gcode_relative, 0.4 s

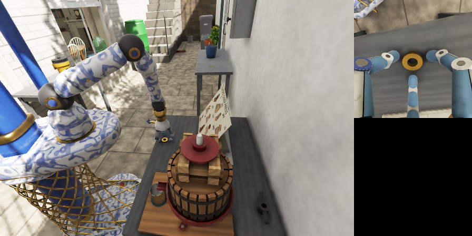R 437 130 22, 1 0 -100, 87 49 0, 54, tips 0 -35 146, 30 17 146, -30 18 146. Base. Camera 429 -616 701, 11 80 -58, 98 -18 -8

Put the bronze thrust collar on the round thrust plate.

G91 G1 X0.3 Y-0.6 Z-8.8 A0.0 B0.0 C0.0 S53.6
